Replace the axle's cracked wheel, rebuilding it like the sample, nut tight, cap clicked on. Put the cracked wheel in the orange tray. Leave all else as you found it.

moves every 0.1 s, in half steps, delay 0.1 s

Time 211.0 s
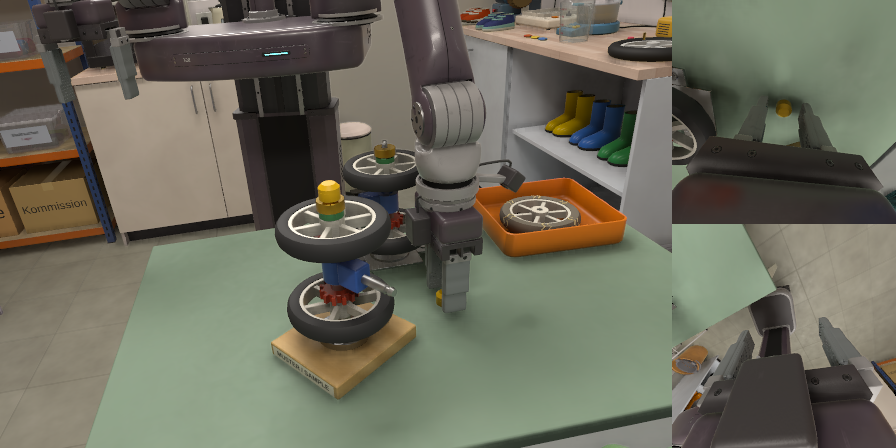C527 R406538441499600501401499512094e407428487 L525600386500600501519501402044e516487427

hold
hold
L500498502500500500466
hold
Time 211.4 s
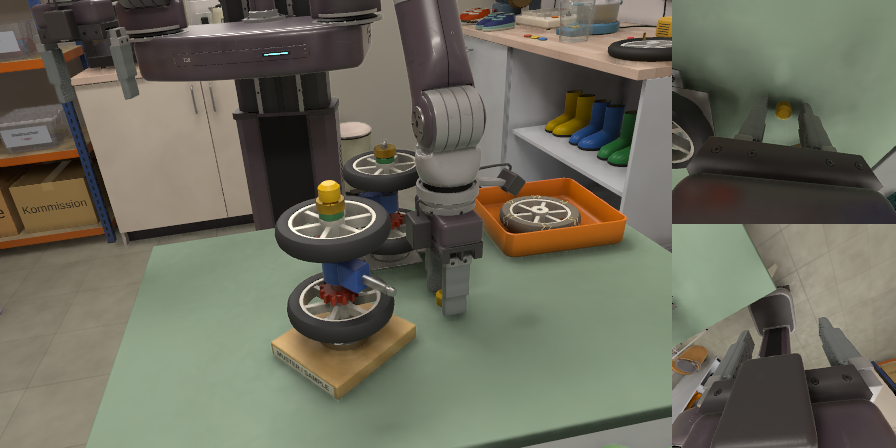C527 R406538441499600501401499512094e407428487 L525600386500600501519501402039e516487427

hold
hold
L498490502
L498480502498500500500
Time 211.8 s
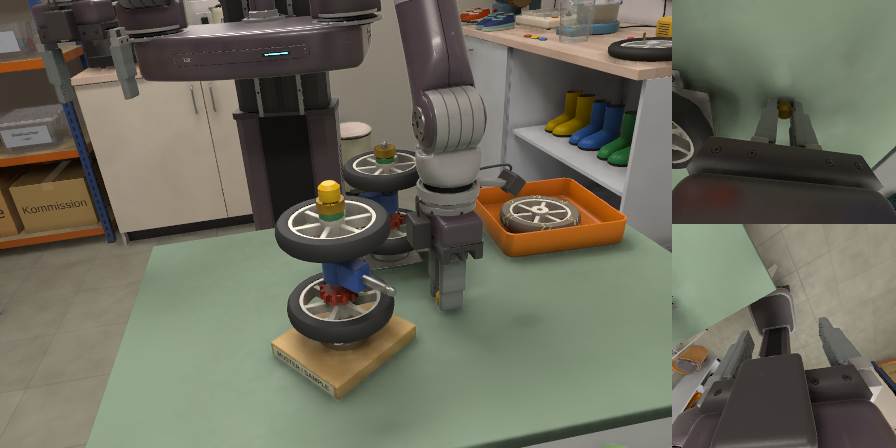C527 R406538441499600501401499512094e407428487 L525599385500600500519500402021e516486427

L497460504
L497434504
L497414506
L497406508
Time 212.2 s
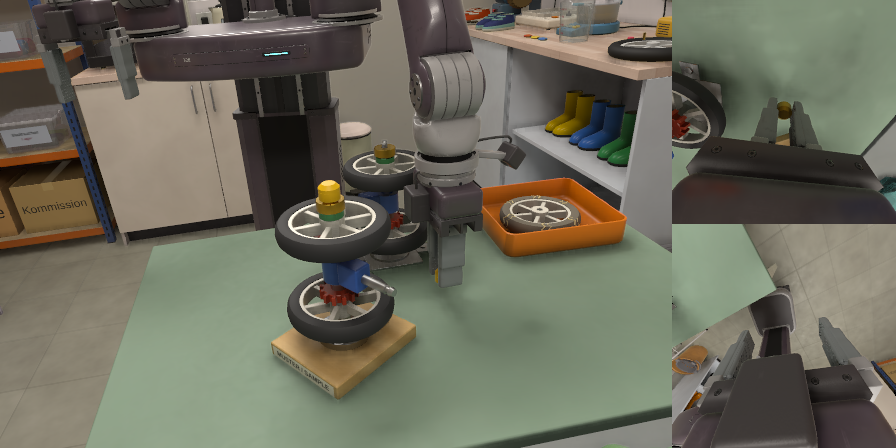C527 R406538441499600501401499512094e407428487 L524587386500600499519499402021e516475430

L494406513
L491406521
L487410532
L482414542
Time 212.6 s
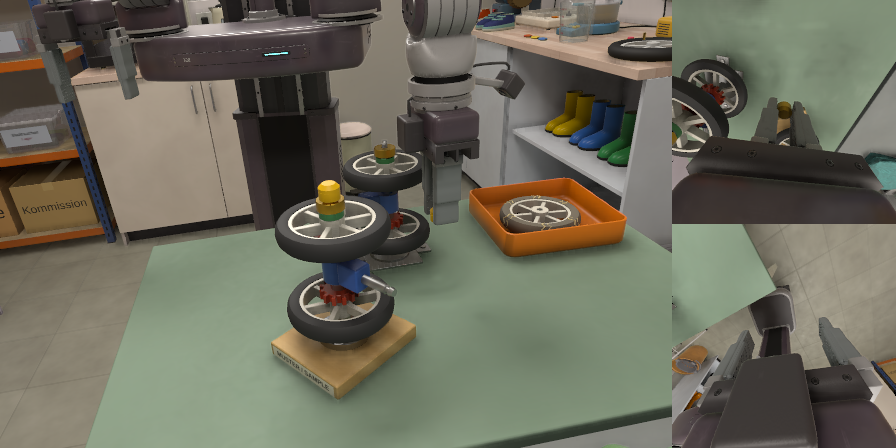C527 R406538441499600501401499512094e407428487 L523567390500600499519499402021e514458437

L476424553
L470436564
L467448576
L464462582
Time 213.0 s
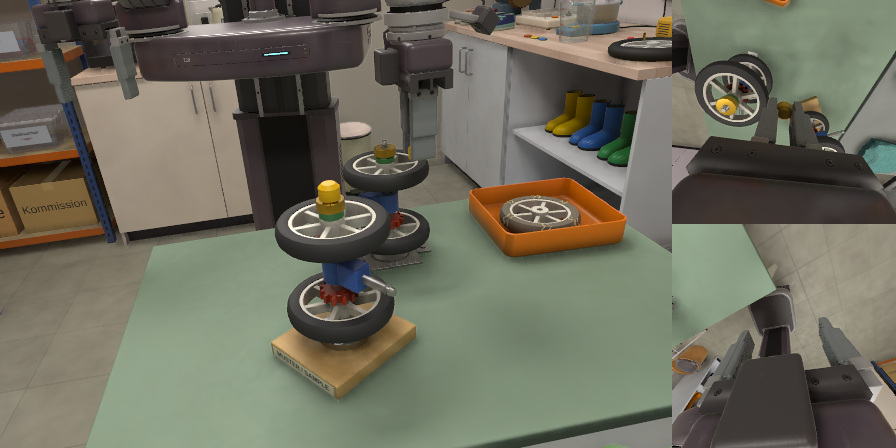C527 R406538441499600501401499512094e407428487 L517553403500600499519499402021e509443449

L466478578
L472494567
L479506549
L485514530
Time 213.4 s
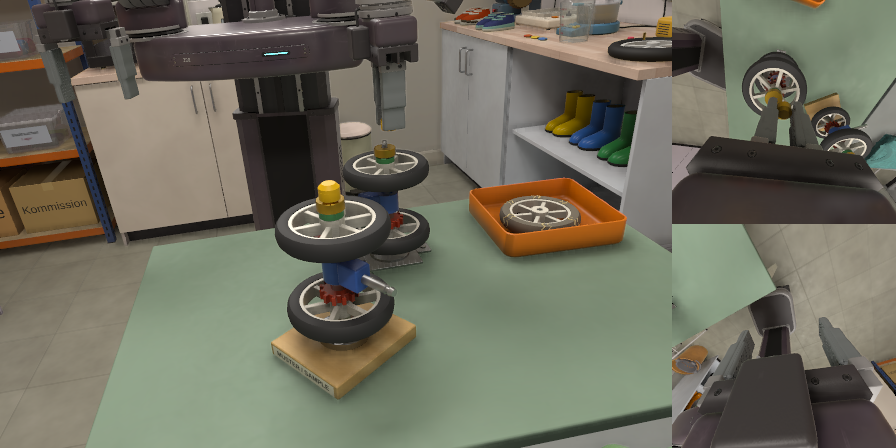C527 R406538442499600501401499512094e407428487 L511551417500600499519499402021e506437457

L494516515
L499512506
L500508502
hold
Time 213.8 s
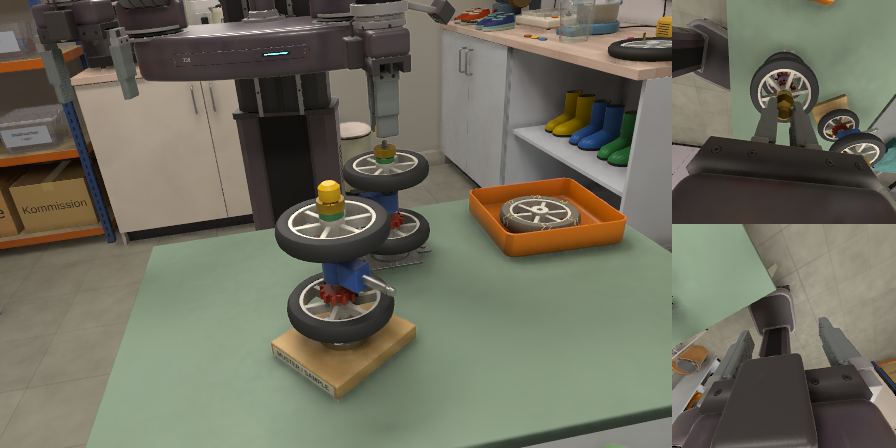C527 R406538441499600501401499512094e407428487 L510554418500600500519500402021e506438456

hold
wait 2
L500500502
L500504502
L500506502
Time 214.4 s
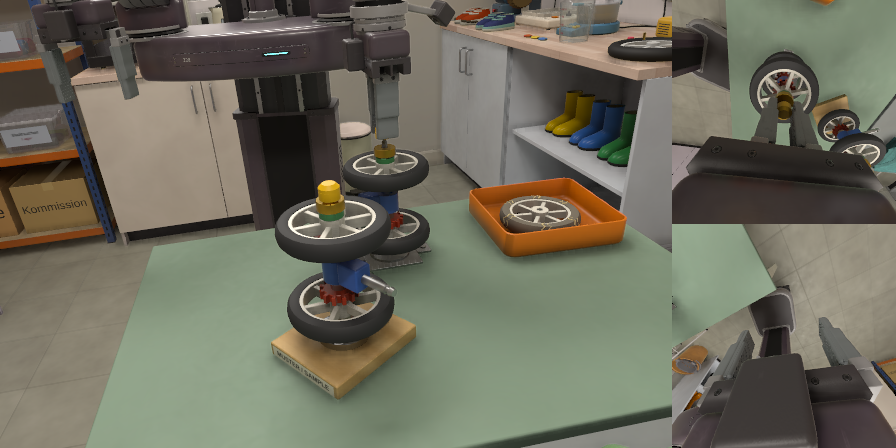C527 R406538441500600501401499512094e407428487 L510555418500600500519500402021e506438456

L500508502
L500510502
L500512502
L500510502
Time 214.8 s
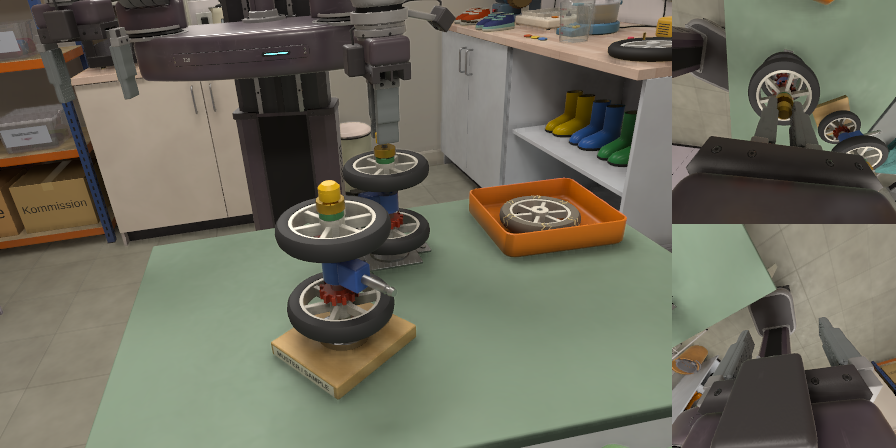C527 R406538442500600501401499512094e407428487 L510557418500600500519500402021e506440454

L500508502
L500498502
hold
hold
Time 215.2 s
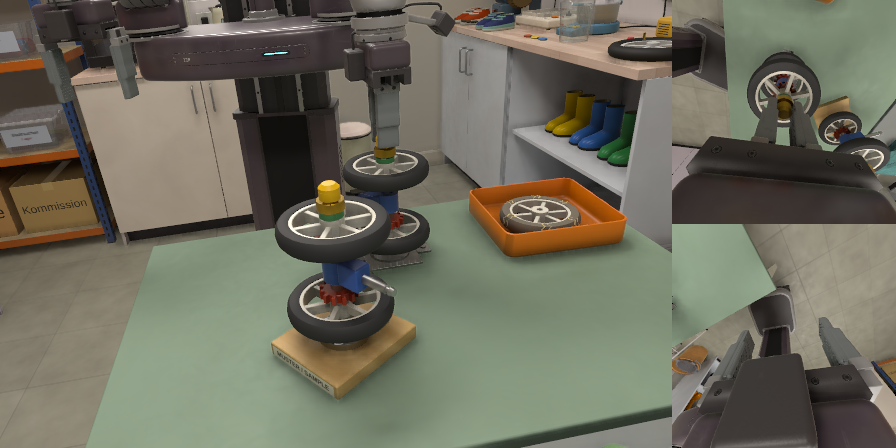C527 R406538442500600501401499512094e407428487 L510557418500600500519500402021e506440454

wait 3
L499502504
L500506502
L500510502
L500514502
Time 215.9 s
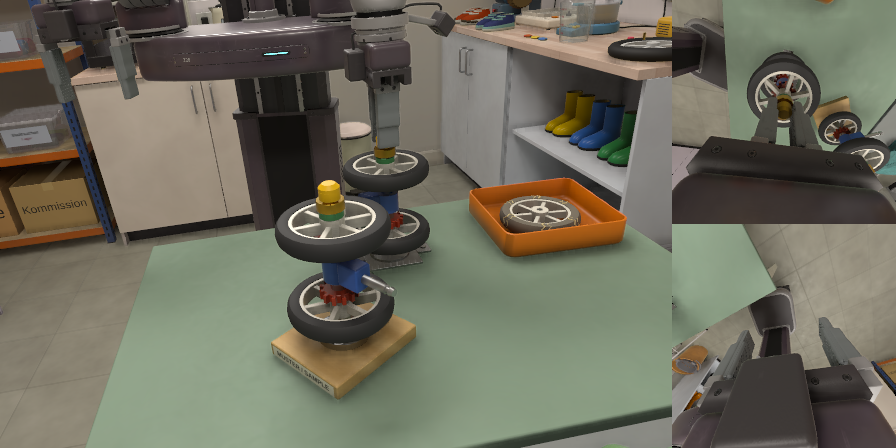C527 R406538442500600501401499512094e407428487 L510557418500600500519500402021e506440454

L500518502
L500522502
hold
hold
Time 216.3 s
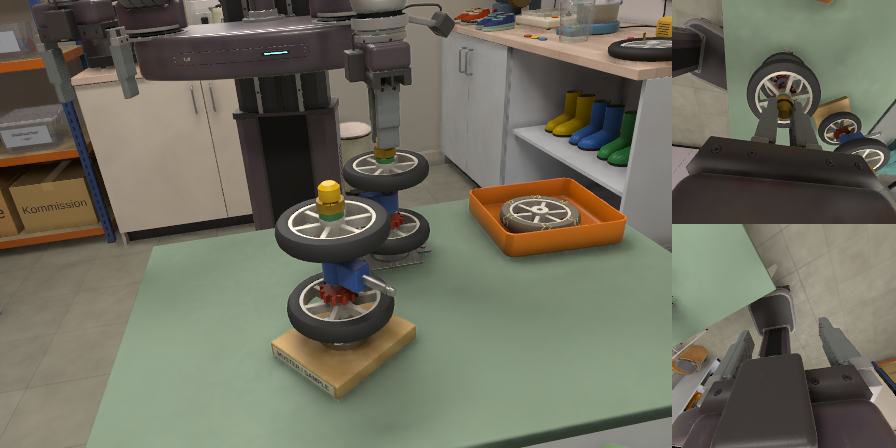C527 R406538442500600501401499512094e407428486 L510557418500600499519499402021e506440454

L500514502
L500506502
L500502502
L498496502
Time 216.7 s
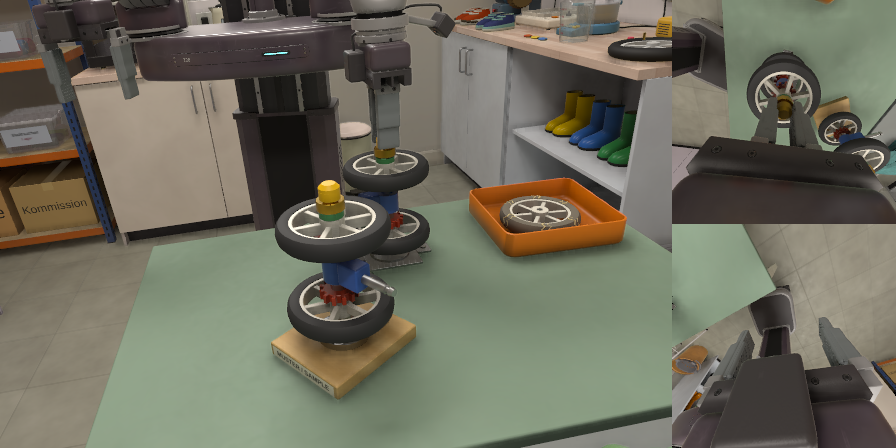C527 R406538442500600501401499512094e407428487 L510557418500600500519500402021e506440454

hold
hold
hold
L498496502500500500539
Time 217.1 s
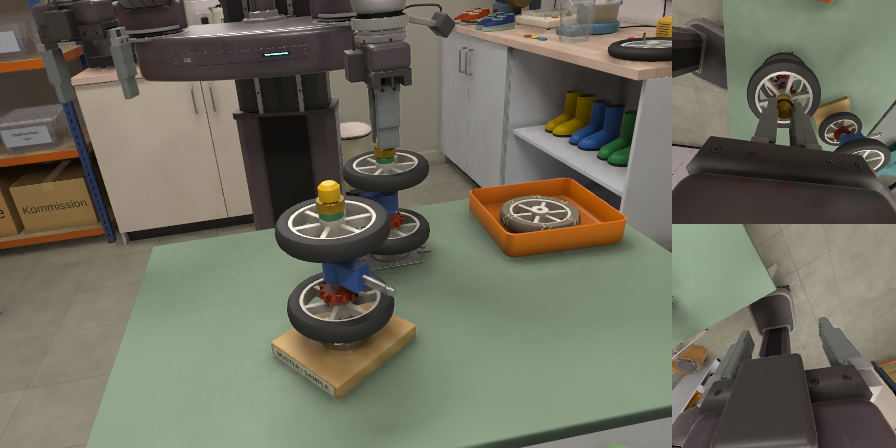C527 R406538441499600501401499512094e407428487 L510557418500600500519500402021e506440454

hold
hold
hold
L501496504
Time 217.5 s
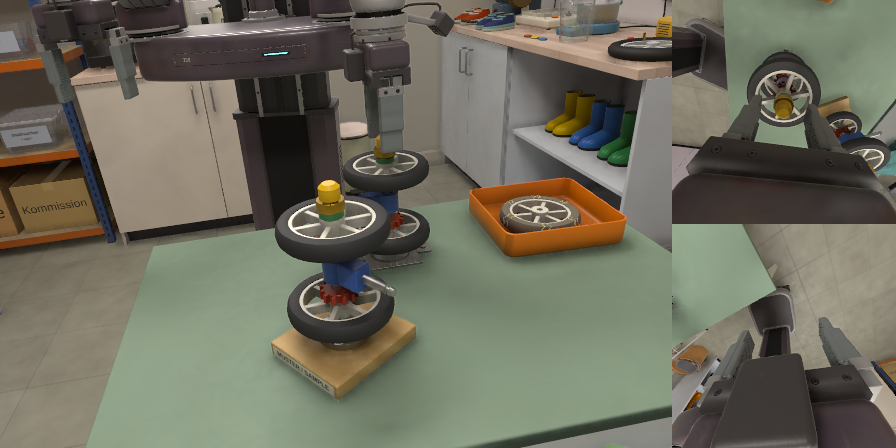C527 R406538441500600501401499512094e407428487 L510557418500600500519500402060e506440454

L501484504
L499466504
L498442512
L497424524
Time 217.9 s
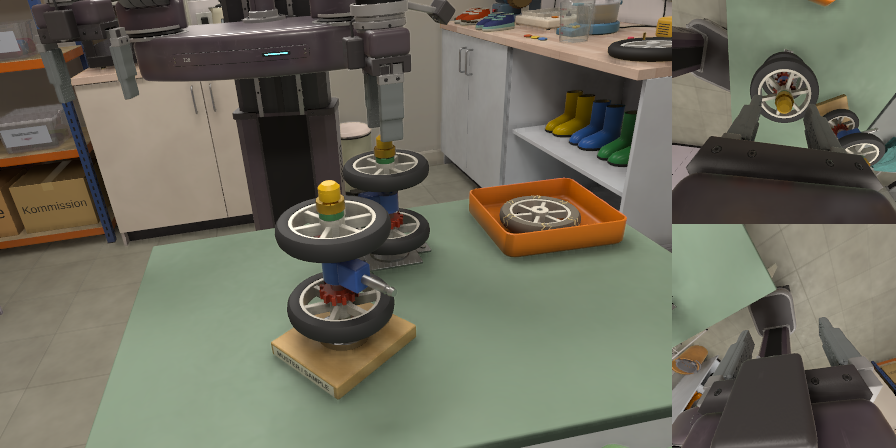C527 R406538441499600501401499512094e407428487 L510550419500600500519500402060e506435459

L496424544
L493436562
L493458562
L495480550
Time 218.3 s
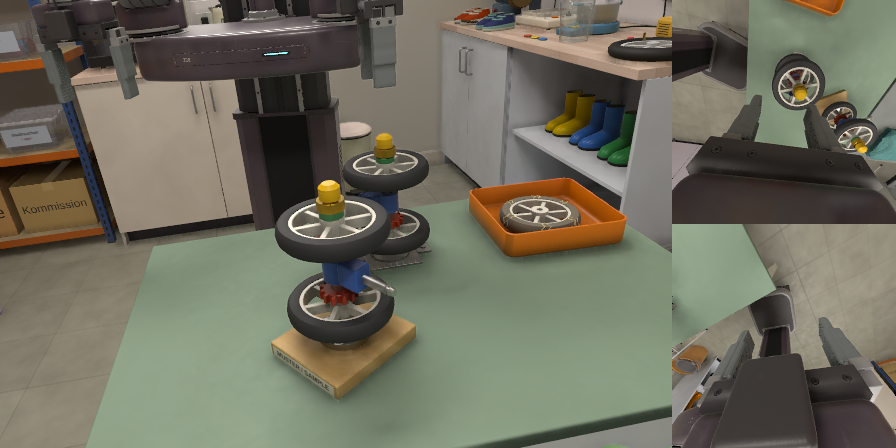C527 R406538442500600501401499512094e407428487 L509537430500600499519499402060e504426475

L496494528
hold
L500500502
hold
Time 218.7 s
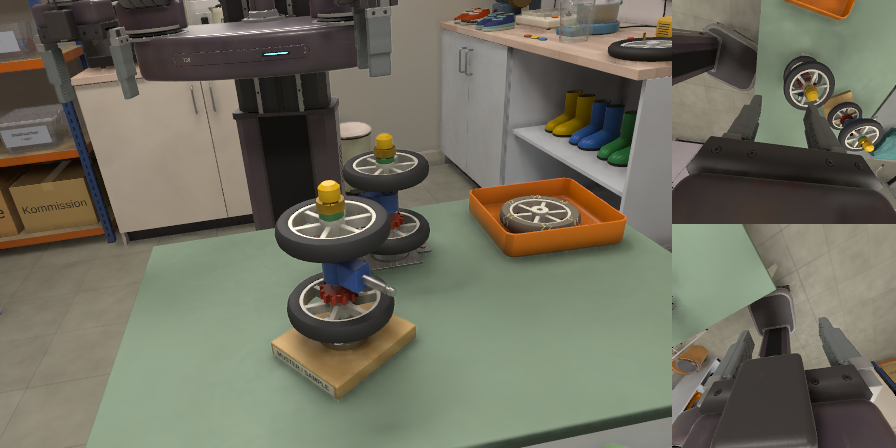C527 R406538441500600501401499512094e407428487 L508536433500600500519500402060e503425478

hold
hold
hold
hold
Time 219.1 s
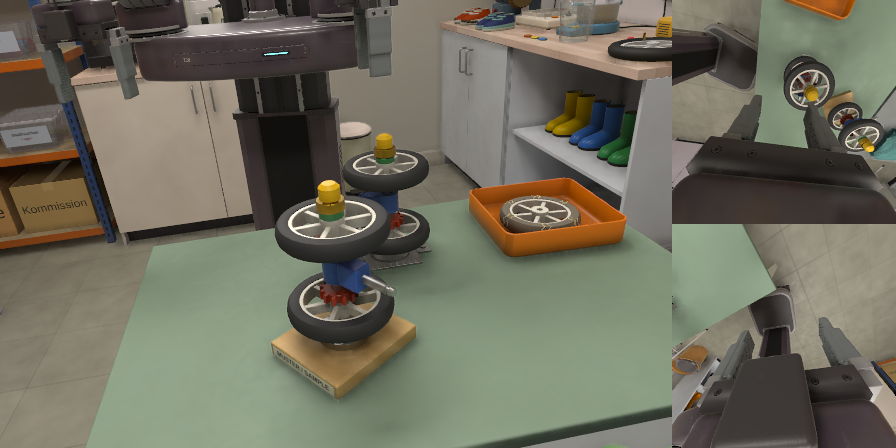C527 R406538442500600501401499512094e407428487 L508536433500600500519500402060e503425478

hold
hold
hold
hold
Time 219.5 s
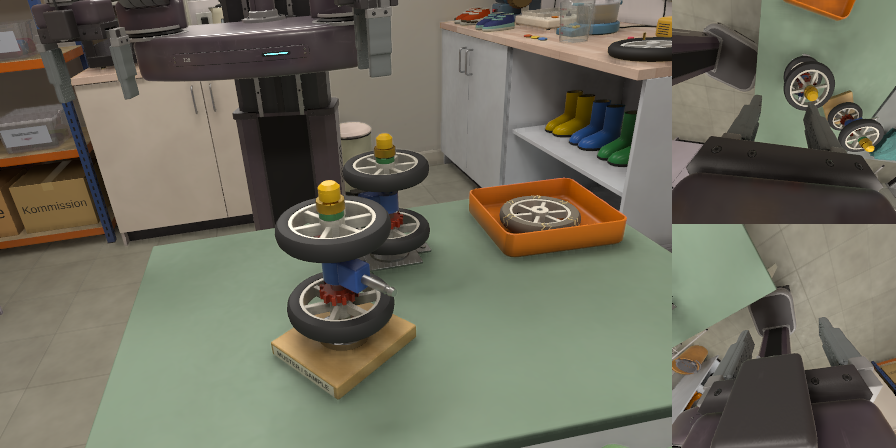C527 R406538441500600501401499512094e407428487 L508536433500600500519500402060e503425478

done
